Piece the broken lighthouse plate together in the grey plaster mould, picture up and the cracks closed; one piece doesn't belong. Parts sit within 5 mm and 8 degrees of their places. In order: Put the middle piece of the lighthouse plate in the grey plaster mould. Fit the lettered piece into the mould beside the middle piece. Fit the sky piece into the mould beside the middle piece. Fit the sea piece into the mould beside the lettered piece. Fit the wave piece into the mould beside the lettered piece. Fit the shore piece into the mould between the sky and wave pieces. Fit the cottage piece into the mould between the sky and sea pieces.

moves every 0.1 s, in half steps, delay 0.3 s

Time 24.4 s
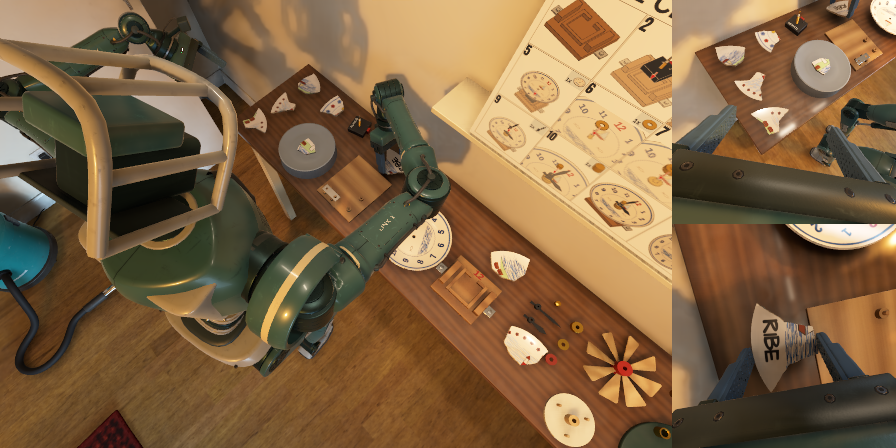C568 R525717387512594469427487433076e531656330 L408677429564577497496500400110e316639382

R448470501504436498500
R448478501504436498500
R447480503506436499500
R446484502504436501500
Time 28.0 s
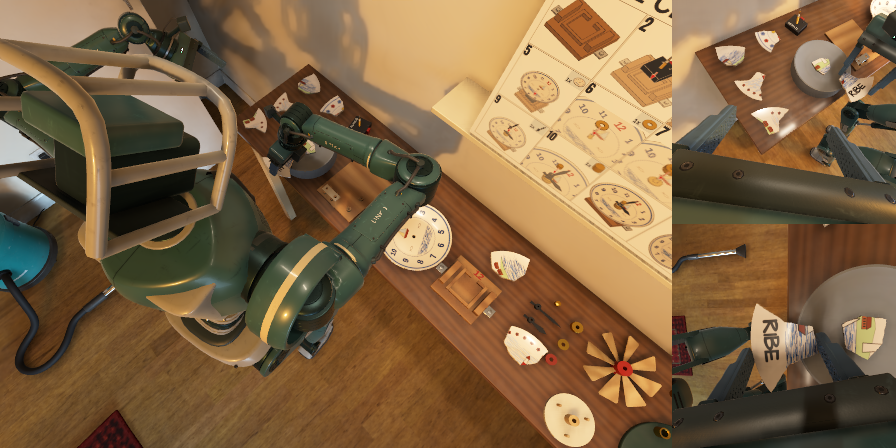C568 R448709384465593509557514581076e527652335 L408677429564577497496500400110e316639382

R503512507
R500506500
hold
hold
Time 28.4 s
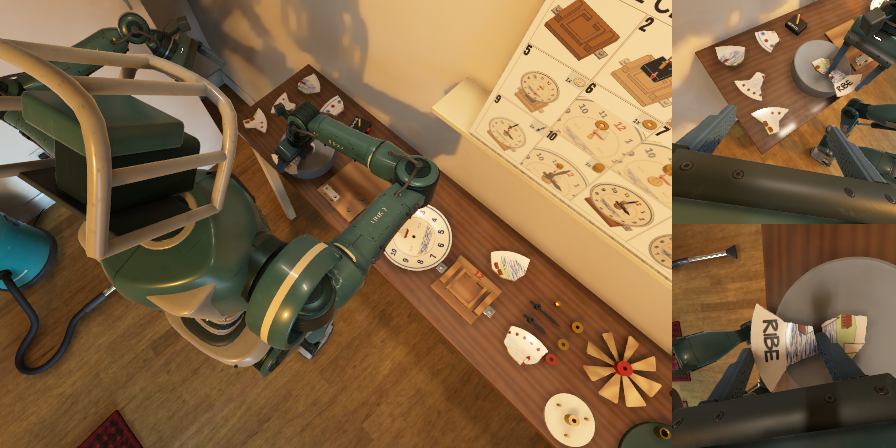C568 R452713389467594510561513578076e527653335 L408677429564577497496500400110e316639382

R500500500
R500500500500500500510
R500500500500500500508
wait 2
R499500502500502500500
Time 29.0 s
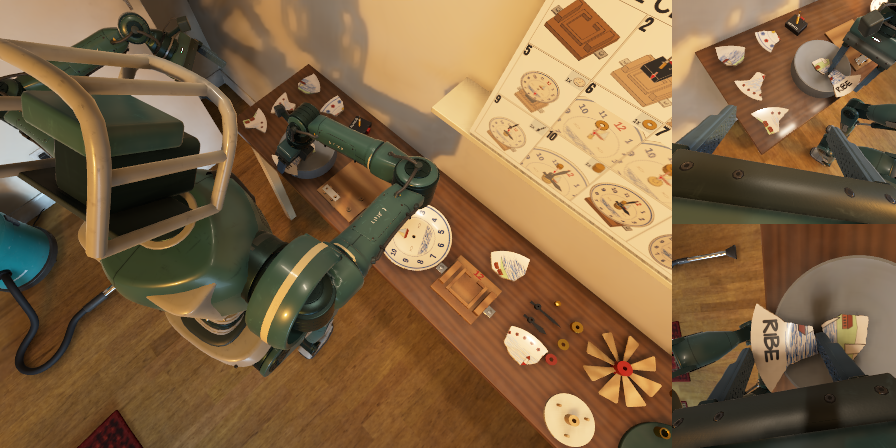C568 R452713389467594510561513578079e527654335 L408677429564577497496500400110e316639382

R497500505503512499500
R495502511504520501500
R499502512504516501500
R506502509
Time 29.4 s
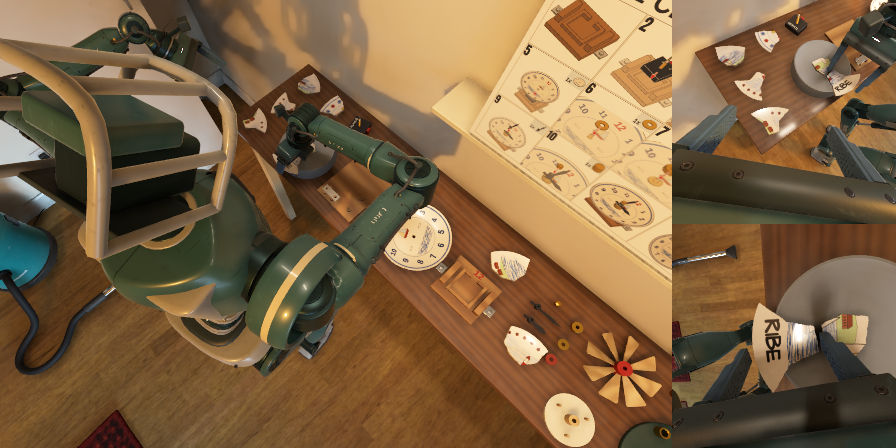C568 R452713389467594510561513578084e527654335 L408677429564577497496500400110e316639382

R509500508501502498500
R510500509
R506500509
R506502506
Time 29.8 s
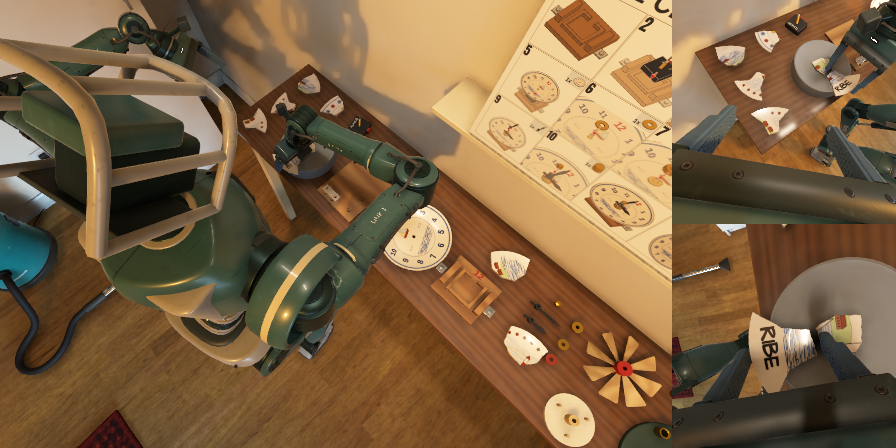C568 R452714391468594516569511572084e527654335 L408677429564577497496500400110e316639382

hold
hold
hold
R501486498500500500504
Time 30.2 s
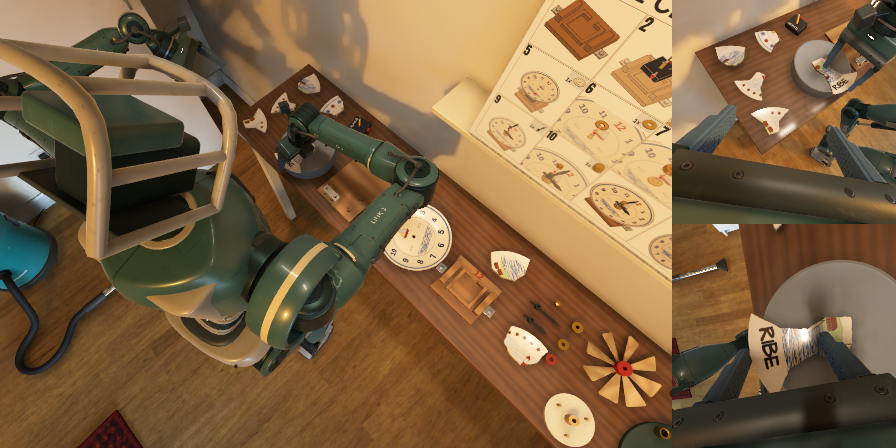C568 R453714392469594516569511571084e527654335 L408677429564577497496500400110e316639382

R503470495
R513448487e517464492
R527432475
R549424453
R568428435499500497500
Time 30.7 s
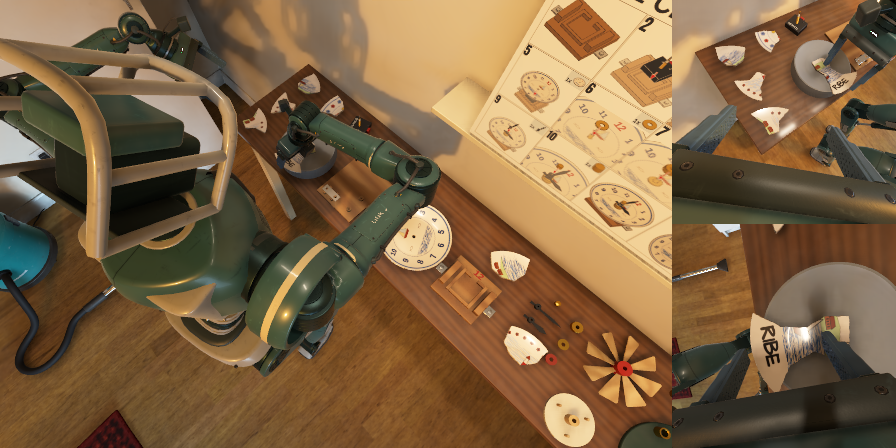C568 R454711392469594516569511571088e528652335 L408677429564577497496500400110e316639382

R583438423498502496500
R589450418
R594462414498502496500
R597470414496502495500
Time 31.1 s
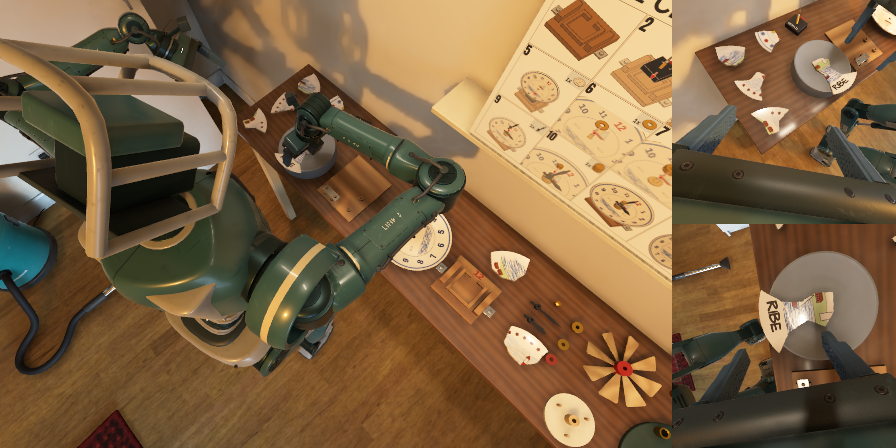C568 R463696383470594516569510571088e537644326 L408677429564576497496500400110e316639382

R598476412496502495500
R600482413496500495500e531490372
R600488413496500495500e519488365
R601490411496502495500
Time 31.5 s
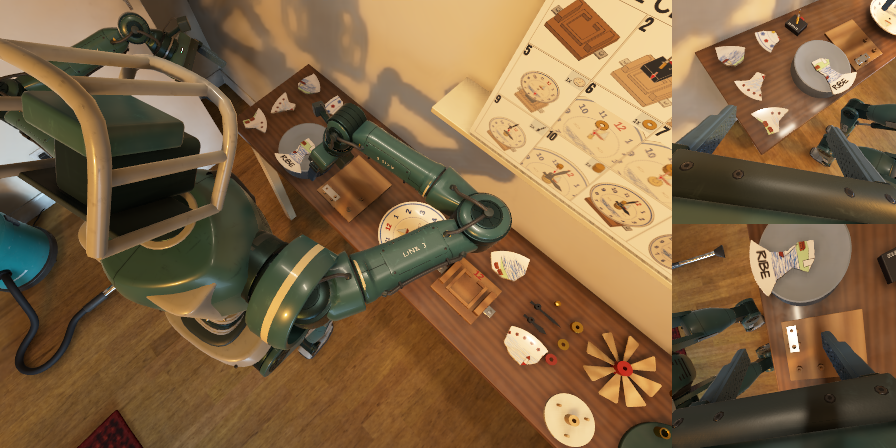C568 R482688366473595516571509570088e550639304 L408677429564576497496500400110e316639382

R599494410496502495500
R598494409496502495500
R598500409495502497500
R598502409495502497500
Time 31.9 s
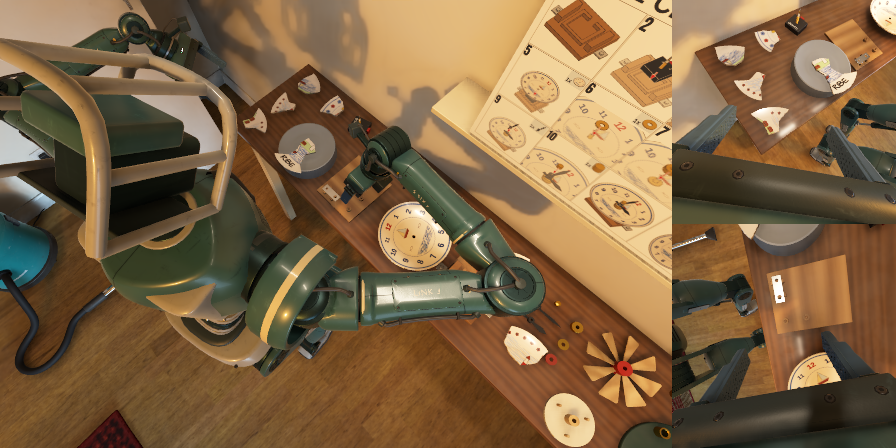C568 R503684348476596515572507569088e555637276 L408677429564577497496500400110e316639382

R599504407496502495500
R596506408497502493500
R596510408494502494500
R595512410494502494500
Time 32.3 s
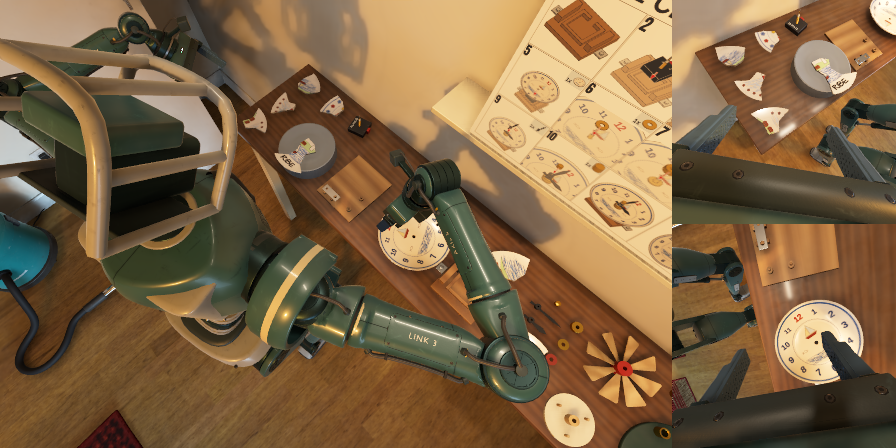C568 R523684329479597513573507568088e550638249 L408677429564576497496500400110e316639382

R595514410496502495500e455506441 Le498500499
R594516407496502495500
R595518410496502495500
R595522410494502494500
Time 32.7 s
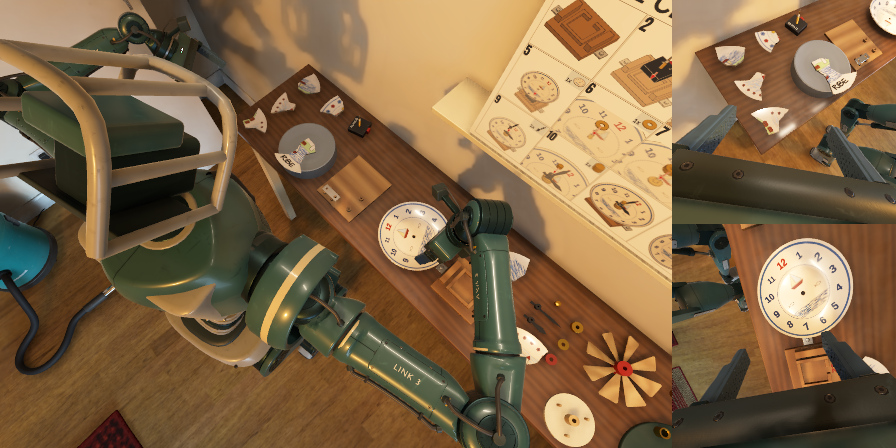C568 R543685311483598511574506567088e540638231 L408677429564576497496500400110e316639382

R595526410496504492500
R593530413497504493500e489502488
R594536414496502495500e496504495
R593540416496502495500e506504502
